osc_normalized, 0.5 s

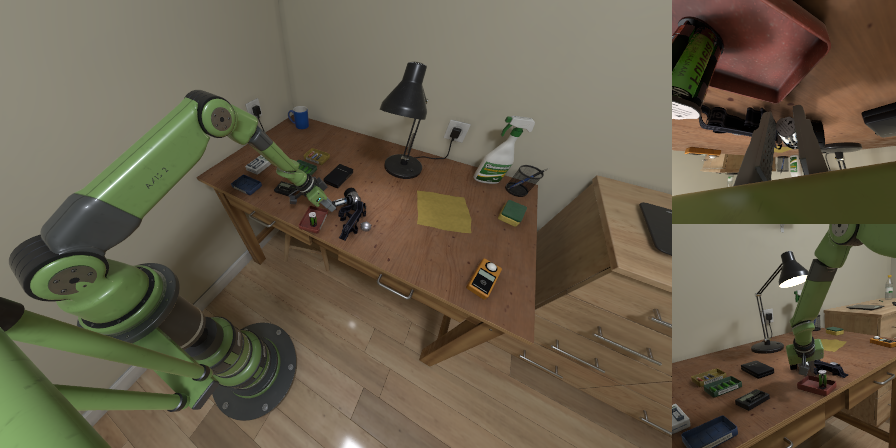R 559 -135 25, 37 -43 -82, 61 78 -14, 23. Camera 66 -441 631, 55 32 -77, 51 -86 0

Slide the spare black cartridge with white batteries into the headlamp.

[0.033, -0.023, -0.014, -0.019, -0.014, -0.004, 1.00]
